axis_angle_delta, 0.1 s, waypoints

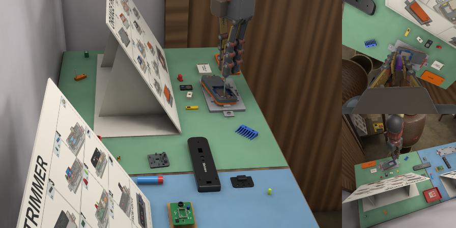R 373 -341 916, -1 0 -100, 28 -96 0, 14. Base. Camera 839 572 1418, -29 -80 -53, -94 33 2

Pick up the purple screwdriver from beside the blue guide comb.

position: -0.2 0.1 0.2; rotation: 0.30 -0.34 0.89 1.4; gripper: 0.5
base: 0.0 0.0 0.0
